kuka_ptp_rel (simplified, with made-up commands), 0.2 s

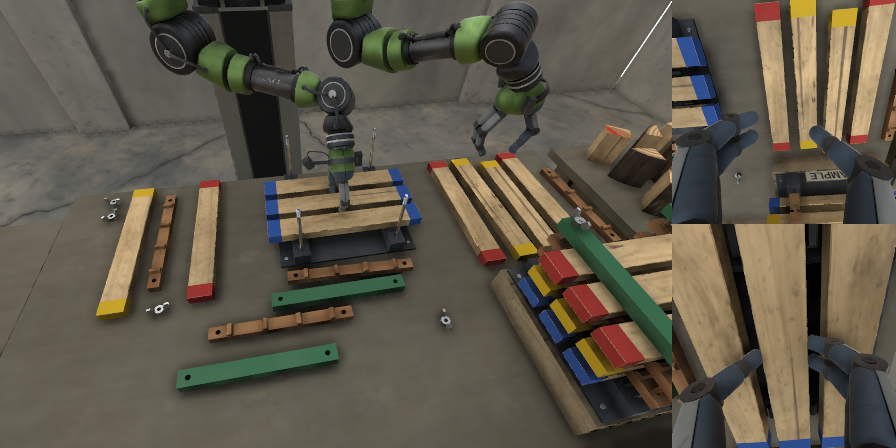R joints -62 11 75 -37 -69 -109, 359 178 62, 0 1 -100, -100 1 0, 46, tips 0 -31 144, 12 32 146, -12 32 146. L joints 37 2 110 -26 -81 -140, 397 521 204, 0 0 -100, 17 99 0, 55, tips 0 37 145, 12 -36 146, -12 -35 146. Torso joints 767. Base. Camera 926 48 629, -64 14 -75, 18 98 3

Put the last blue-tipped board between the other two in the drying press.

R: GRIP(54.3)
R: SET_thumb({thumb_x 0.0, thumb_y -1.2, thumb_z -0.2})
R: SET_index({index_x 0.0, index_y 0.9, index_z -0.1})
R: SET_middle({middle_x 0.0, middle_y 1.4, middle_z -0.1})
L: GRIP(55.8)
